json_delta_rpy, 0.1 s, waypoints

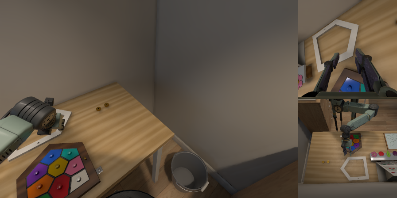R 690 236 86, 55 26 -79, -6 -93 -35, 46. Base. Camera 234 -31 532, 70 -27 -66, -36 -93 0

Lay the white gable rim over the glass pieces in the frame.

{"arm": {"position": {"x": 27.1, "y": -2.0, "z": -4.0}, "rotation": {"roll": 5.3, "pitch": -1.2, "yaw": -5.5}}, "base": {"forward": -0.2, "left": -0.4, "turn_left": 0.0}}
